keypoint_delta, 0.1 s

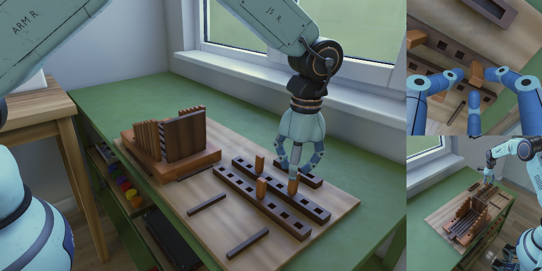R 201 361 500, 0 100 1, 58 1 -81, 32, tips 0 -24 146, 21 12 147, -20 12 146. Base. Camera 466, -1 47 88, 100 2 0

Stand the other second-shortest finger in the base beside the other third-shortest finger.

R501512500503500497497500504i500500500m500500500 B500500500
